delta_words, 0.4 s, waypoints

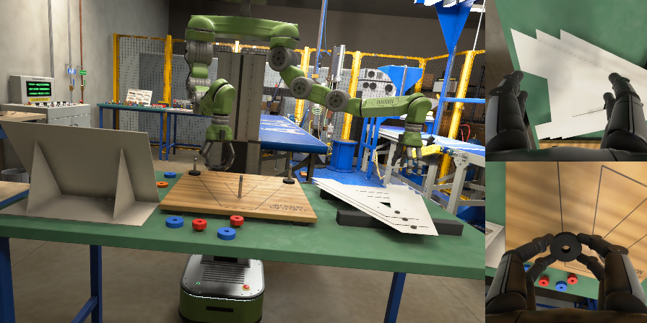R -70 266 1099, -1 100 0, 95 1 32, 33, tips 19 -25 145, 18 24 145, -18 24 145, -18 -24 145. L 683 249 1266, 0 100 0, -4 0 -100, 126, tips 18 74 147, 18 -74 147, -18 -74 147, -18 74 147. Base. Camera 402, 2 21 98, 100 -8 0

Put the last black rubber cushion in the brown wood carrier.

R right 91 up 4 near 18 tipaway 0 close 14t500511497i500483495m500483495r500517495 L right 0 tipaway 0 B500500500
